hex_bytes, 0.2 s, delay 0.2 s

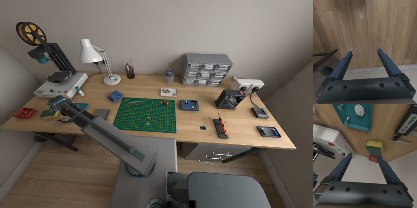R -730 599 458, -73 60 33, -20 27 -94, 80. L -842 695 -187, 0 100 0, -7 0 -100, 80. Camera 684, 0 78 63, 100 0 0

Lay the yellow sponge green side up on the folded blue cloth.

7748358A376E7C375A015800800800800800800000
